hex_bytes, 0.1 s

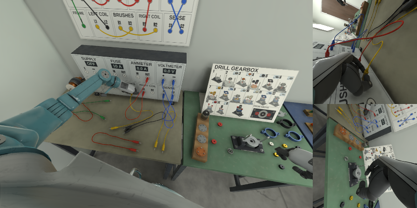R 468 455 105, 35 92 19, -47 0 88, 11, tips 18 28 106, 17 66 108, 6 43 74. L -154 551 546, 11 87 49, -98 0 21, 2, tips 19 -35 107, 19 -58 107, 6 -45 63. Base. Head 21 51. Camera 618, 0 77 64, 100 0 0

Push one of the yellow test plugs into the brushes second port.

800800800800800800E1C8008008008008008008008008007E0800811815805823FFF800800800800800800800800800800800800800800
